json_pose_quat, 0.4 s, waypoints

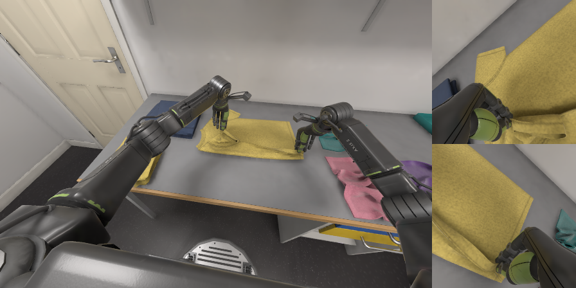R 559 -293 842, -34 1 -94, 94 0 -34, 0, tips 14 41 125, 22 52 126, 5 52 126, -13 47 122, -27 49 110. L 621 54 870, -33 -1 -94, -94 -1 33, 0, tips 14 -43 123, 22 -53 126, 5 -43 123, -12 -47 122, -28 -49 110. Base. Head 9 49. Camera 102 10 1343, 65 10 -75, 15 -99 0
{"right": {"position": [0.559, -0.293, 0.842], "rotation": [0.124, -0.696, -0.697, 0.120], "gripper": 0.000, "thumb": [0.014, 0.041, 0.125], "index": [0.022, 0.052, 0.126], "middle": [0.005, 0.052, 0.126], "ring": [-0.013, 0.047, 0.122], "little": [-0.027, 0.049, 0.110]}, "left": {"position": [0.621, 0.054, 0.870], "rotation": [0.124, 0.700, -0.694, -0.116], "gripper": 0.000, "thumb": [0.014, -0.043, 0.123], "index": [0.022, -0.053, 0.126], "middle": [0.005, -0.043, 0.123], "ring": [-0.012, -0.047, 0.122], "little": [-0.028, -0.049, 0.110]}, "base": [0.000, 0.000, 0.000], "head": [0.151, 0.849]}

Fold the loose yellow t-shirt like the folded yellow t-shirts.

{"right": {"position": [0.565, -0.293, 0.835], "rotation": [0.146, -0.691, -0.694, 0.140], "thumb": [0.022, 0.086, 0.096], "index": [0.018, 0.025, 0.112], "middle": [0.005, 0.039, 0.118], "ring": [-0.012, 0.048, 0.122]}, "left": {"position": [0.641, 0.053, 0.845], "rotation": [0.143, 0.696, -0.690, -0.137], "thumb": [0.021, -0.084, 0.097], "index": [0.018, -0.023, 0.111], "middle": [0.005, -0.035, 0.118], "little": [-0.028, -0.050, 0.110]}, "head": [0.153, 0.848]}
